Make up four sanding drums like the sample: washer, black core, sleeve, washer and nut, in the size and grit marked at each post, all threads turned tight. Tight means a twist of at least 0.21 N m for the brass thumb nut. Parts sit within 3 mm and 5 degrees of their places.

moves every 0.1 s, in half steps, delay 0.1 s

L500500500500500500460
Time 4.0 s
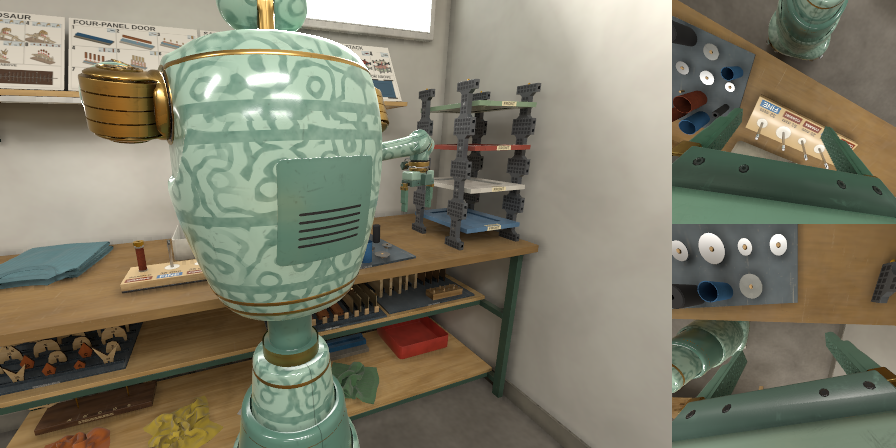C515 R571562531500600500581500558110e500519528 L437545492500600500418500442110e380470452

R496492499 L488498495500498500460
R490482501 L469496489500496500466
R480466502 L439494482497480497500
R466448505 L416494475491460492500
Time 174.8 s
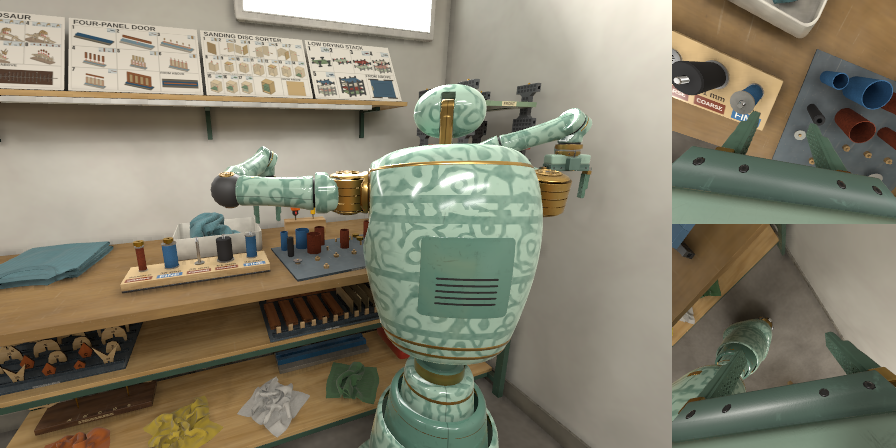C515 R678548508501600501600500492110e615521529 L447575541499600500586501552066e432535471

L625526556
L618540552
L610550548
L588548539
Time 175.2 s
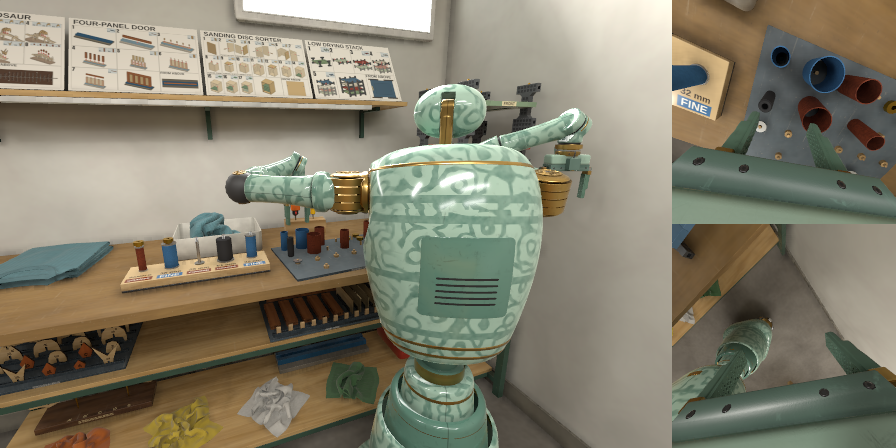C515 R678549508501600501600500492110e615521529 L472582552499600499585501552066e436536490

L561536524
L534520514
L517510507
L508504504
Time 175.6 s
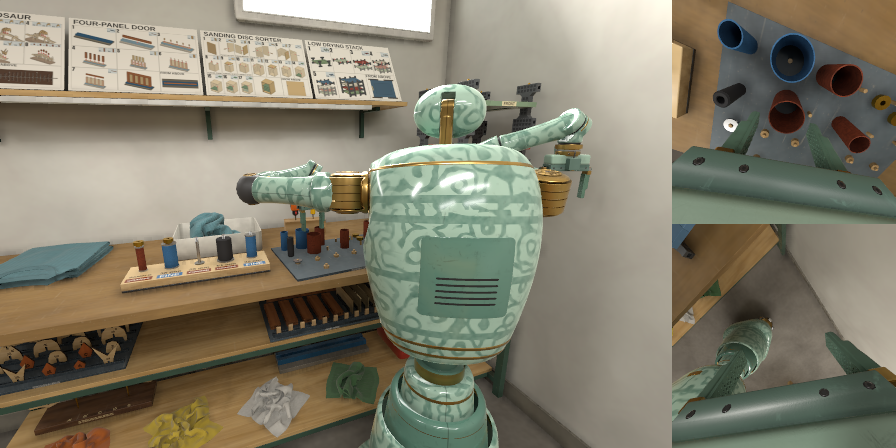C515 R678548508501600501600500492110e615521529 L481588556500600499585500552066e439539497

hold
hold
L499500498
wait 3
L500514500
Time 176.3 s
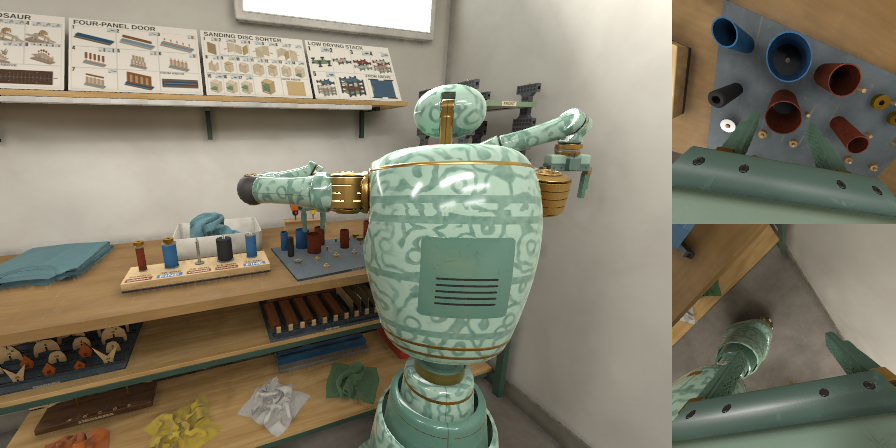C515 R678549508500600501600500492110e615521529 L481588556500600500585500552066e439539497

L500530500
L499546498
L499554498
L499544498
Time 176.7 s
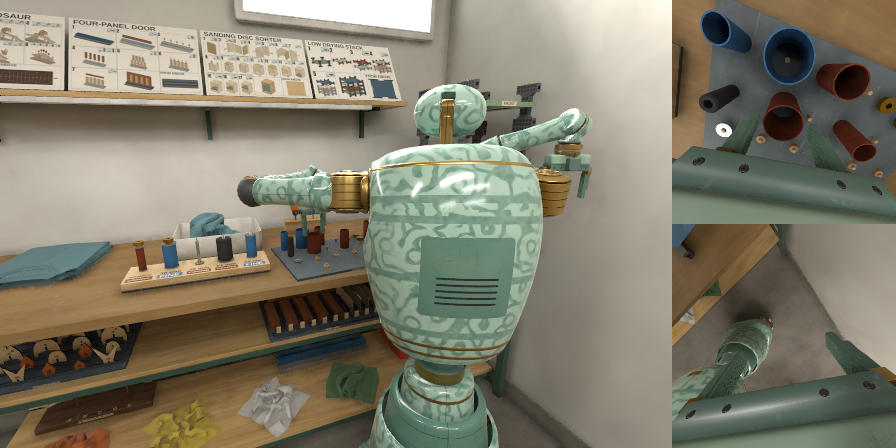C515 R678549508500600501600500492110e615521529 L481596556500600499585500552066e439541496

L500528500
L500514500
L499508498502500499484
hold
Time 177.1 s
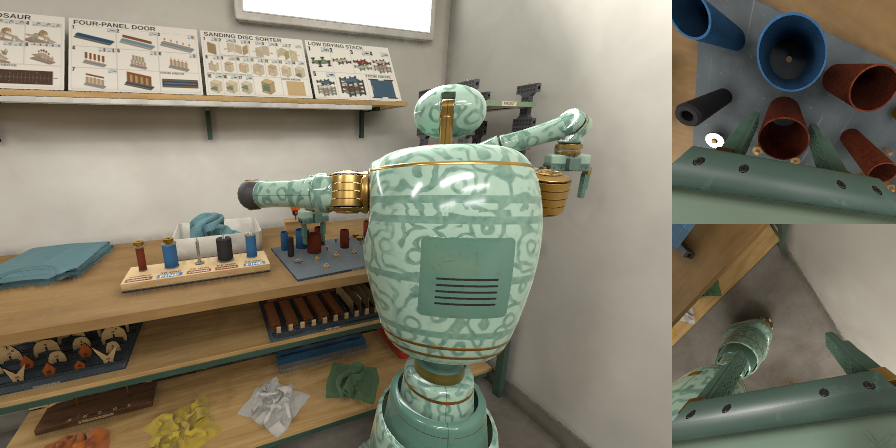C515 R678548508500600501600500492110e615521529 L481601557500600500585500552066e439543496

hold
hold
L502494499
L502478499500500500496
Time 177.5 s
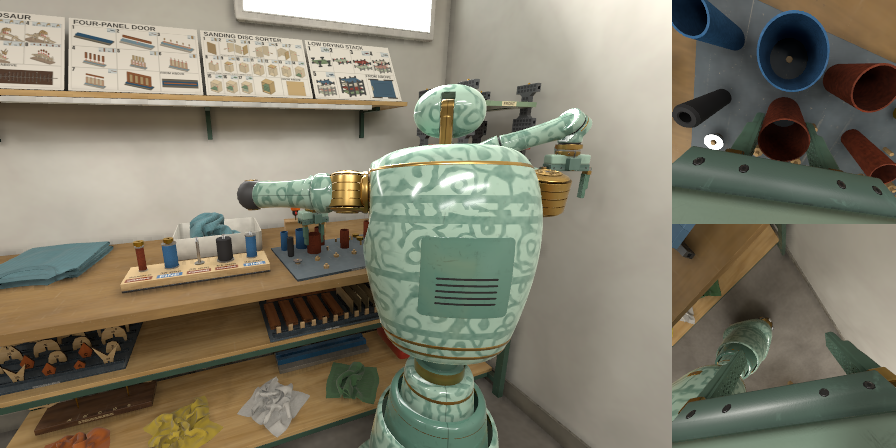C515 R678549508500600501600500492110e615521529 L481601556501600500585499552053e439543496

L500454500
L500416500
L497386497
L483384487498498501500
